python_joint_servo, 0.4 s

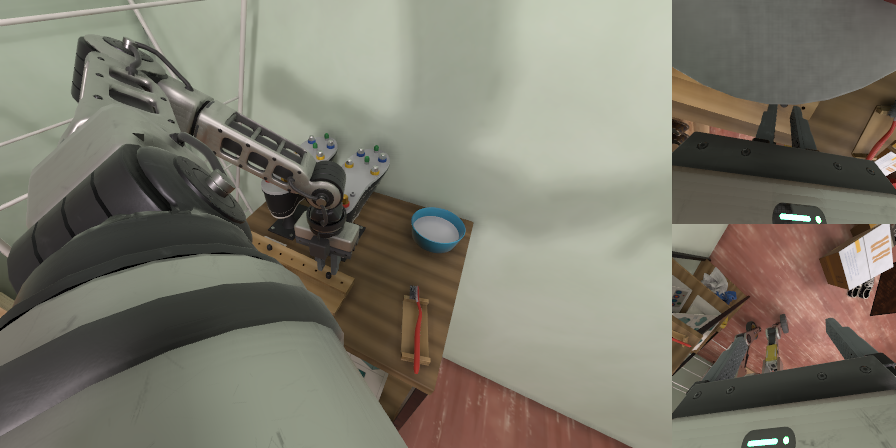R joints -27 136 23 117 -57 64 -141, 379 -270 263, 0 0 -100, 0 -100 0, 110. L joints 29 95 -63 128 -109 61 -105, 259 380 59, 0 0 -100, 59 -81 0, 20. Torso joints 469. Base. Head 58 44. Camera 84 70 526, 38 61 -70, 85 -53 0
right.servo_j([-0.469, 2.368, 0.404, 2.045, -0.992, 1.111, -2.453])
right.gripper.move(0.110)
left.servo_j([0.502, 1.658, -1.100, 2.227, -1.898, 1.058, -1.837])
left.gripper.move(0.020)
torso.move(0.469)
base.move(0.000, 0.000, 0.000)
head.move(1.010, 0.768)

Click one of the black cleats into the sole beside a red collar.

right.servo_j([-0.468, 2.367, 0.404, 2.046, -0.993, 1.111, -2.454])
left.servo_j([0.475, 1.617, -1.123, 2.191, -1.949, 1.031, -1.823])
